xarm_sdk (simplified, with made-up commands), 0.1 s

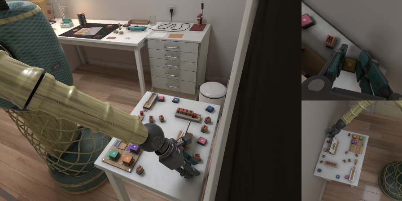R 948 -228 802, 53 19 -82, 35 -94 1, 31. Base. Camera 991 -583 1427, -33 70 -64, 93 35 -10
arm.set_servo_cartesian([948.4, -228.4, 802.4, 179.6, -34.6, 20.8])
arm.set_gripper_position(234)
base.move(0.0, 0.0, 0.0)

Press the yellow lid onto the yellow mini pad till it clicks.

arm.set_servo_cartesian([947.7, -228.9, 801.9, 179.7, -33.7, 20.7])
arm.set_gripper_position(348)
base.move(0.2, 0.0, 0.0)
